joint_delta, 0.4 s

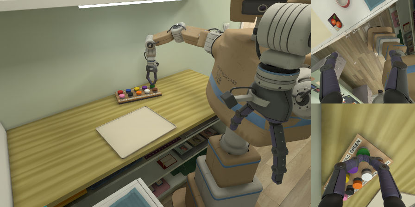R joints 103 75 -128 61 -68 15 -56, 289 -659 61, 1 0 -100, -70 71 -1, 0, tips 0 -6 146, 0 4 146. L joints 10 146 22 132 -58 59 -113, 223 342 370, 0 0 -100, 0 -100 0, 126, tips 0 75 146, 0 -74 147. Torso joints 551. Base. Camera 465 595 661, -13 -84 -52, -98 17 -3

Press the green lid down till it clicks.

R466488497489530515510500t500538470i500451452 L496503503496501502501500 T499
